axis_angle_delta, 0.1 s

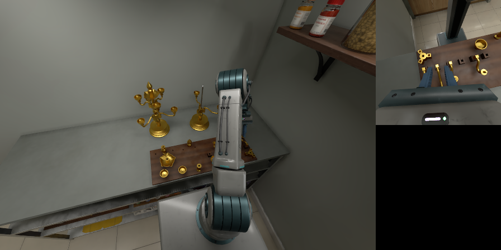R 415 -301 119, -57 9 -82, 16 99 0, 30. Base. Camera -1 131 784, 65 -16 -75, -24 -97 0

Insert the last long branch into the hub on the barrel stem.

position: -2.1 -0.1 -3.4; rotation: 0.05 0.19 0.98 7.6
base: 0.0 0.0 0.0
